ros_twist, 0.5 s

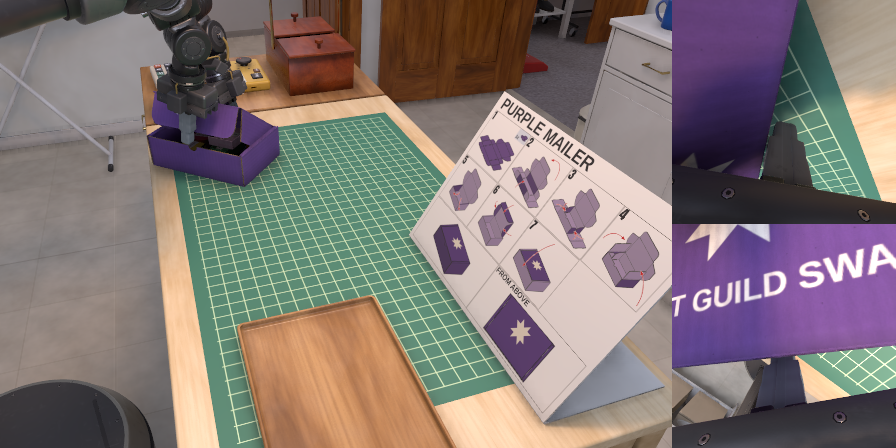R 522 48 99, -10 16 -98, 58 -79 -19, 0. L 670 148 41, 18 -25 -95, 81 59 0, 0. Base. Camera 259 -1010 624, 41 70 -58, 86 -50 0

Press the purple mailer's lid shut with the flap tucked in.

right_twist: {linear: {x: 0.013, y: 0.008, z: -0.007}, angular: {x: 0.05, y: -0.10, z: -0.01}}
right_gripper: {position: 0.000}
left_twist: {linear: {x: 0.000, y: 0.000, z: 0.000}, angular: {x: 0.00, y: 0.00, z: 0.00}}
left_gripper: {position: 0.000}
cmd_vel: {linear: {x: 0.000, y: 0.000}, angular: {z: 0.000}}
